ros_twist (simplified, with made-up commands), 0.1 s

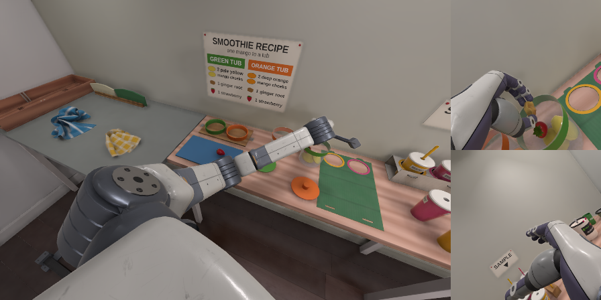R 460 -389 355, 71 70 -2, 66 -66 36, 96, tips 15 -12 123, 21 106 124, 4 106 125, -13 107 122, -28 104 102. L 755 200 124, 35 8 -93, -91 -21 -36, 22, tips 15 -28 124, 24 -65 125, 6 -65 125, -10 -43 56, -22 -42 51. Base. Head 48 45. Camera 105 60 598, 47 53 -71, 74 -67 0

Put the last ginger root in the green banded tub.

right_twist: {linear: {x: 0.000, y: 0.000, z: 0.000}, angular: {x: 0.00, y: 0.00, z: 0.00}}
right_gripper: {position: 0.096}
right_thumb: {thumb_x: 0.000, thumb_y: 0.000, thumb_z: 0.000}
right_index: {index_x: 0.000, index_y: 0.000, index_z: 0.000}
right_middle: {middle_x: 0.000, middle_y: 0.000, middle_z: 0.000}
right_ring: {ring_x: 0.000, ring_y: 0.000, ring_z: 0.000}
right_little: {little_x: 0.000, little_y: 0.000, little_z: 0.000}
left_twist: {linear: {x: -0.001, y: -0.010, z: -0.075}, angular: {x: 0.00, y: 0.00, z: 0.00}}
left_gripper: {position: 0.008}
left_thumb: {thumb_x: 0.000, thumb_y: 0.000, thumb_z: 0.000}
left_index: {index_x: 0.000, index_y: 0.000, index_z: 0.000}
left_middle: {middle_x: 0.000, middle_y: 0.000, middle_z: 0.000}
left_ring: {ring_x: 0.000, ring_y: 0.000, ring_z: 0.000}
left_little: {little_x: 0.000, little_y: 0.000, little_z: 0.000}
cmd_vel: {linear: {x: 0.000, y: 0.000}, angular: {z: 0.00}}
head: {pan: 0.00, tilt: 0.00}
